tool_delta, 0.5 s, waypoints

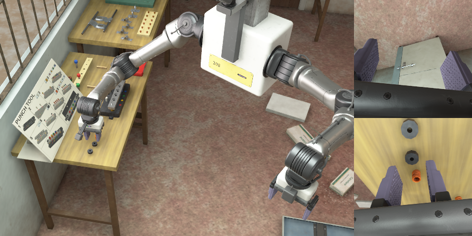R -329 1370 1288, 0 100 1, -99 0 17, 38. L 332 991 694, 0 100 0, 78 0 -62, 94. Base. Camera 1428, 2 70 72, 100 -2 0

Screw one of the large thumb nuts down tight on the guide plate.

R502499543500501500500 L501500500500500500500 B500500500
